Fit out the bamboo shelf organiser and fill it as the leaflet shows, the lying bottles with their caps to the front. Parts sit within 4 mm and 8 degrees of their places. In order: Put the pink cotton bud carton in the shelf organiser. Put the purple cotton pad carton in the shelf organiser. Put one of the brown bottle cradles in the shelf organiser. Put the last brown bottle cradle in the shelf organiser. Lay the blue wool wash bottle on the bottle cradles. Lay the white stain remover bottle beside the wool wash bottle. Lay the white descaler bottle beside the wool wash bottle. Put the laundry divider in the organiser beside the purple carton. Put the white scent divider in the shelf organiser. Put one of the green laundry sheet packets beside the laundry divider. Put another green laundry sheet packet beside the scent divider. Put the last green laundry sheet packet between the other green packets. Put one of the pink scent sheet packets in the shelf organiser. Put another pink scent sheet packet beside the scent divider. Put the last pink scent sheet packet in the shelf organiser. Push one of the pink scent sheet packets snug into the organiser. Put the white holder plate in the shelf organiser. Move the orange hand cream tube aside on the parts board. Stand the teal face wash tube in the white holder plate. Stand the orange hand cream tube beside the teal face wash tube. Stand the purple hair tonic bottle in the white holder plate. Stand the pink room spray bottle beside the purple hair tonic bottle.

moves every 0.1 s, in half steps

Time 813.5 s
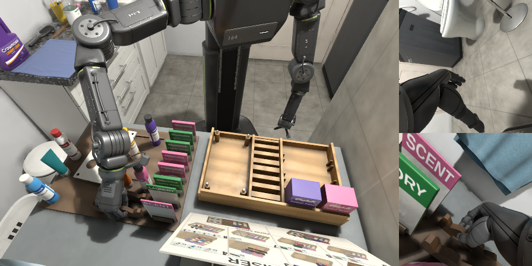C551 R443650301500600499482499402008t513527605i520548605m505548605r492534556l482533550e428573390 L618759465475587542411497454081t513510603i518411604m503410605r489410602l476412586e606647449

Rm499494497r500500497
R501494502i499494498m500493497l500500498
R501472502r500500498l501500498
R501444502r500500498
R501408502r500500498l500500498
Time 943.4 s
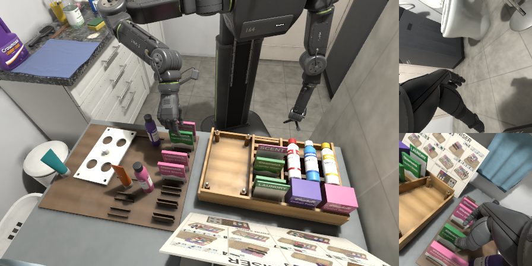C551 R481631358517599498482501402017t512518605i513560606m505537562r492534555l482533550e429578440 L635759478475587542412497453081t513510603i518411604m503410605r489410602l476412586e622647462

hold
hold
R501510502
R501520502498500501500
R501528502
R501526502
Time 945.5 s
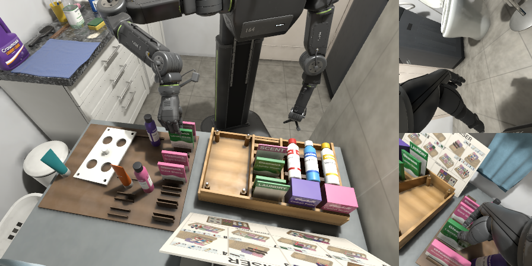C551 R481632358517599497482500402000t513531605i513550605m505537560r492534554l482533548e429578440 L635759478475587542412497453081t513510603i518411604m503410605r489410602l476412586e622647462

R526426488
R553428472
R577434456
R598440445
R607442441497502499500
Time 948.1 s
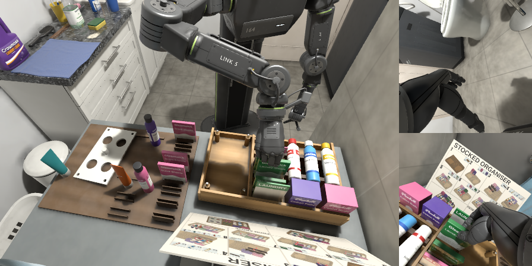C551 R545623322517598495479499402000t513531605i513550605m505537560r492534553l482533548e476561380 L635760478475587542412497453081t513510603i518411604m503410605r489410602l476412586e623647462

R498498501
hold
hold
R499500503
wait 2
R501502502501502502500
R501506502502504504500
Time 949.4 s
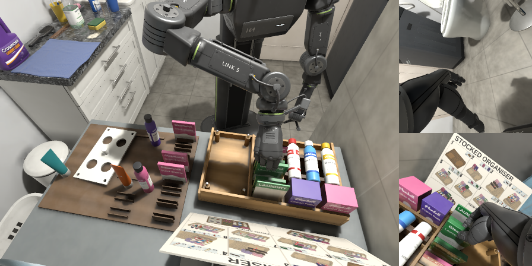C551 R545628322515599496478499403000t513531605i513550605m505537560r492534553l482533548e477563379 L635760478475587542412497453081t513510603i518411604m503410605r489410602l476412586e623647462

R502528504
R502518504
hold
Rt502504499m500500499r500500499l500500499
hold
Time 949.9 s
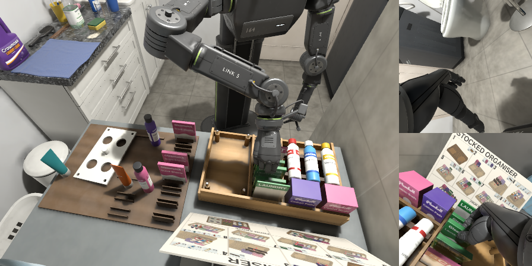C551 R545632322515599496478499403000t513531605i513550605m505537560r492534553l482533548e478565378 L635760478475587542412497453081t513510603i518411604m503410605r489410602l476412586e623647462

hold
R500510500504500498500
R499518498505498498500
R499522498
R498516501
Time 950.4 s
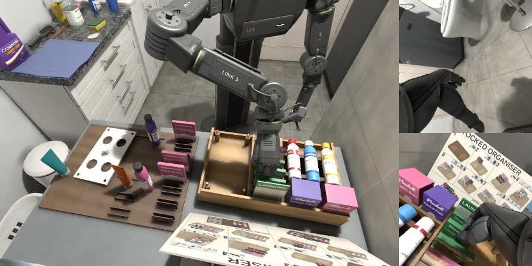C551 R545634321516599498478502402000t514530605i513550605m505537559r492534552l482533547e478566378 L635760478475587542412497453081t513510603i518411604m503410605r489410602l476412586e623647462

R499510503
Rt500503499i501497499
Rt500501500i500499500
Rt500499500i500501500
Rt500499500i500502500
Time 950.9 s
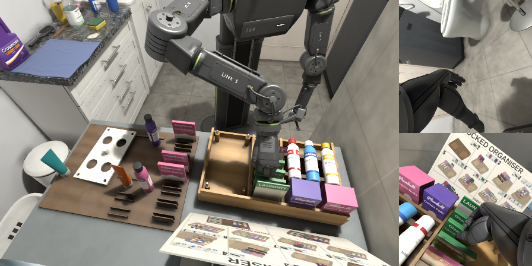C551 R545635322517599498479502402001t514530605i513550606m505537559r492534552l482533547e478567378 L635760478475587542412497453081t513510603i518411604m503410605r489410602l476412586e623647462

Rt500498500i500502500
R501498502t500497500i499503500
Rt500493500i499506500m500500501r500500501
Rt499493500i499506500r500500502l500500501
Rm500500502
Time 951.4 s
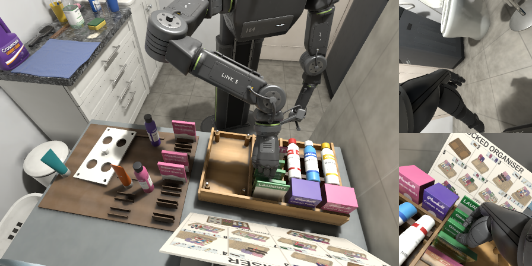C551 R545636322517599498478502402010t513523605i513555605m505537560r492534553l482533547e478567378 L635760478475587542412497453081t513510603i518411604m503410605r489410602l476412586e623647462

Ri500502500r500500502l500500501
Rl500500501
Rm500500501l500500501
R499494503r500500501l500500501
R499476503e499484503
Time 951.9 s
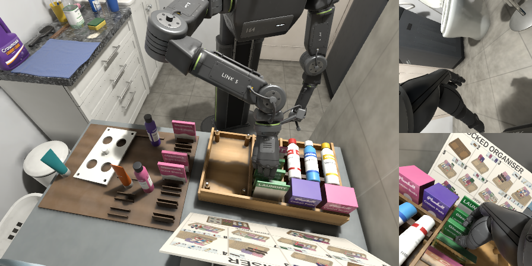C551 R545635322517599498479502402013t513521605i513557605m505537562r492534555l482533549e478567378 L635760478475587542412497453081t513510603i518411604m503410605r489410602l476412586e623647462

R497456503t500498499i500502500e494474505
R484448507499500498500i500503500l501500501e477472513
R462454513498500496500e457478522
R428470520498500495500i500501500
R400486526497500493500t500499500
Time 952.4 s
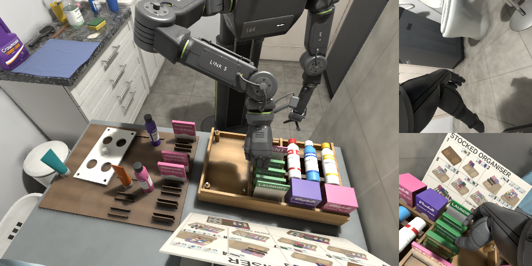C551 R537627323519598497479501402017t513519604i513560605m505537562r492534556l483533550e471562381 L635760478475587542412497453081t513510603i518411604m503410605r489410602l476412586e622647462

R381496532494500492500
R373500535494498492500
R370500537494498492500
R370500537495498494500e402520604
R370500537495500494500
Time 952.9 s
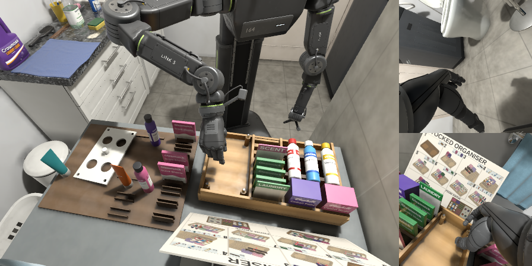C551 R510627330525597493480498402017t512519604i513560605m505537562r492534556l483533550e447567399 L635759478475587542412497453081t513510603i518411604m503410605r489410602l476412586e622647462

R371500536496500491500
R372500538496500491500
R373498535494498492500
R385502532495498494500
R405508528495500494500
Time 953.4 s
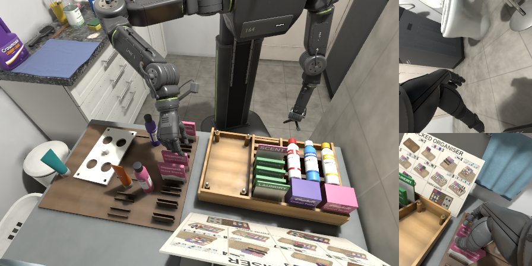C551 R483627337531594489480495402017t512519604i513560605m505537562r492534556l483533550e433573424 L635759478475587542412497453081t513510603i518411604m503410605r489410602l476412586e622647462

R437520520
R466528511
R487524506
hold
hold
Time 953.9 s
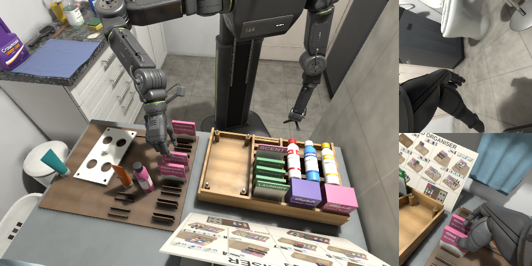C551 R477631338532594488480495402017t512519604i513560605m505537562r492534556l483533550e431575430 L635759478475587542412497453081t513510603i518411604m503410605r489410602l476412586e622647462

hold
hold
R501498502
hold
R503498501
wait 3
R502508504498498501500
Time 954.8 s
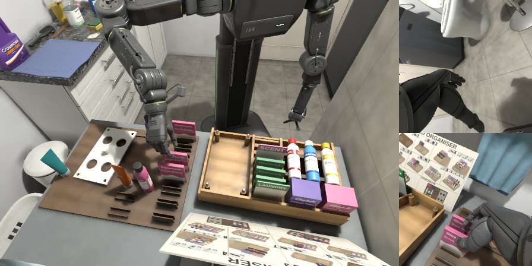C551 R477631338532594488480495402017t512519604i513560605m505537562r492534556l483533550e431575430 L635759478475587542412497453081t513510603i518411604m503410605r489410602l476412586e622647462

R502518505
R502524505
R502522504
R502514504
hold
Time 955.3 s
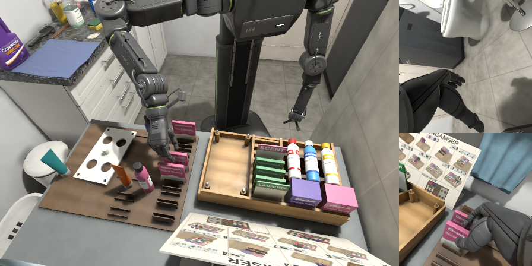C551 R477636338532594488480494402017t512519604i513560605m505537562r492534556l483533550e431575429 L635759478475587542412497453081t513510603i518411604m503410605r489410602l476412586e622647462

hold
R501498502t500502500i500497500
Rt500504500i500495500
Ri500495500
Rt500504500i500495500
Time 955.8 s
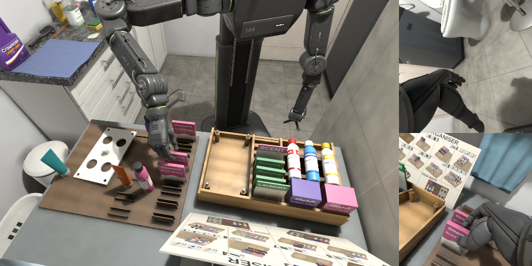C551 R477636338532594488480494402011t513522604i513555605m505537562r492534556l483533550e431575429 L635759478475587542412497453081t513510603i518411604m503410605r489410602l476412586e622647462

Rt500503500i500495500
Rt500503500i500495500
Rt500503500i501494500
Rt500503500i501494500
Rt500504500i501494500
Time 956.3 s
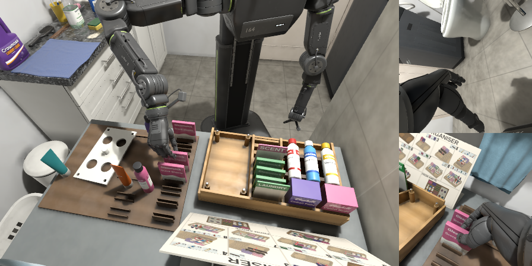C551 R477636338532594488480494402003t513526604i514548606m505537562r492534556l483533550e431575429 L635759478475587542412497453081t513510603i518411604m503410605r489410602l476412586e622647462

Rt500504500i501494499
Rt500501500i500497499
Rt500502499i500497498m500499499r500500499l500500499
R502494504i500497499m500500498r500500498l500500498
R502474504
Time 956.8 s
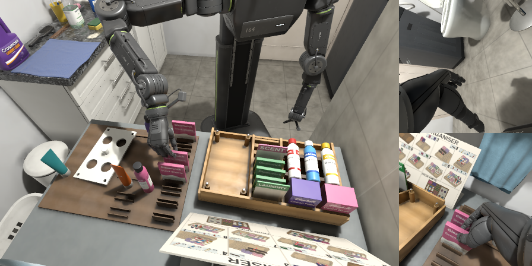C551 R477636338532594488480494402002t513526604i514546606m505537561r492534554l482533549e431575429 L635759478475587542412497453081t513510603i518411604m503410605r489410602l476412586e622647462

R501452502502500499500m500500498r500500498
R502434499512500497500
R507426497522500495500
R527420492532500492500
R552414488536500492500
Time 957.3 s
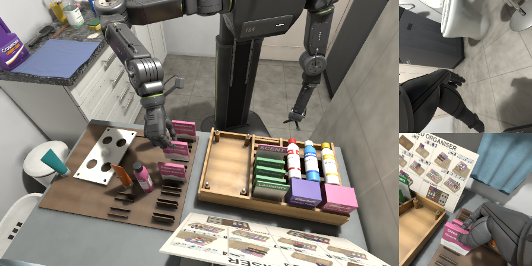C551 R479622338535594500480508402002t512526604i514546606m505537559r492534553l482533548e432574428 L635759478475587542412497453081t513510603i518411604m503410605r489410602l476412586e622647462

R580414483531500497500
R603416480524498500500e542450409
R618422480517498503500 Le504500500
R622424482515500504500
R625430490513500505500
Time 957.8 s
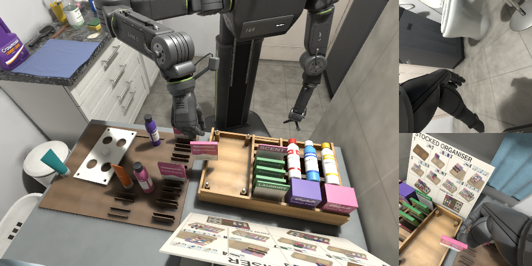C551 R501605334534593516480524405000t513528604i514544605m505537559r492534553l482533548e440564410 L635759478475587542412497453081t513510603i518411604m503410605r489410602l476412586e623647462

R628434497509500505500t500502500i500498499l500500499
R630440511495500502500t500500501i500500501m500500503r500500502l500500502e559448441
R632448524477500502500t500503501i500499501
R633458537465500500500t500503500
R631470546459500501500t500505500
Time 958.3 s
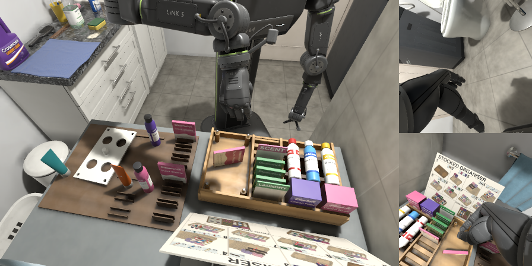C551 R529594337532595506479513403000t513531604i514542605m505537562r492534555l482533550e453554397 L635760478475587542412497453081t513510603i518411604m503410605r489410602l476412586e623647462

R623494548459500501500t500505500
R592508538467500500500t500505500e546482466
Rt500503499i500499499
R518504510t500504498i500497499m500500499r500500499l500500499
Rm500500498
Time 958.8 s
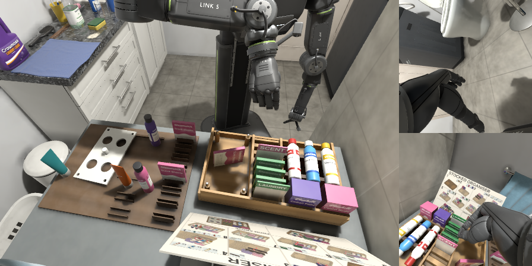C551 R544595343532594489479496402000t512532605i514541605m505537562r492534555l482533550e461550391 L635760478475587542412497453081t513510603i518411604m503410605r489410602l476412586e622647462

Rt500504499i500499500
Rt500505499i500498499r500500499l500500499
Rt500504499i500499500
Rt500495501i499509502m499500508
Rt500480502i499524503m499509528
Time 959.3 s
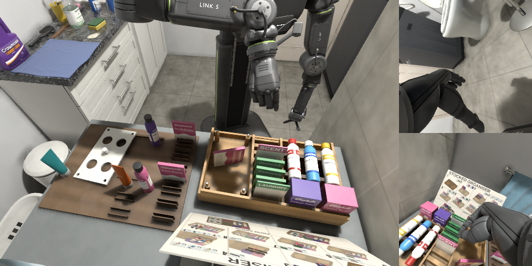C551 R543595343532594489479496402000t512531605i514547606m505536565r492534554l482533548e461550391 L635760478475587542412497453081t513510603i518411604m503410605r489410602l476412586e622647462

Rt500467501i505540500m499533542r500500501l500500501
Rt501464499i506537498m500545536r500500502
Rt501473497i504520497m501545517
Rt500485497i503510497m501526503
Rm501512499
